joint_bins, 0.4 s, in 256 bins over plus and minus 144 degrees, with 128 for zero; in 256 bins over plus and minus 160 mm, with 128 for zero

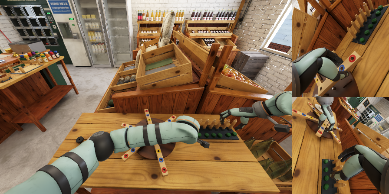R joints 25 89 -17 103 128 -70 -15, 449 -379 1012, 0 0 -100, 64 77 0, 42, tips 13 12 105, 17 67 106, 4 67 105. L joints 70 1 -61 86 60 -111 103, 437 -167 936, 0 1 -100, -96 29 0, 18, tips 12 -23 104, 18 -53 105, 4 -54 105. Torso joints 270. Base. Head 1 32. Camera 133 -3 1411, 79 1 -61, 1 -100 0

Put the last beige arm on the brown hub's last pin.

128 128 128 128 128 128 128 134 128 128 128 128 128 128 128 128 128 127 127 126 127 126 131 127 12 128 128 128 128 128 128 128 128 128 128 128 128 128 128 128
